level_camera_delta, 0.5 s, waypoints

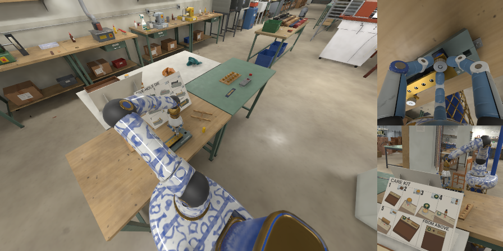R -83 689 539, -1 100 0, 96 1 -28, 27, tips 0 -21 146, 18 11 145, -19 10 145. Base. Camera 760, 0 76 65, 100 0 0

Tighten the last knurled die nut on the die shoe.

R500500500500379500503t500499500i502500501m499501501 B500500500
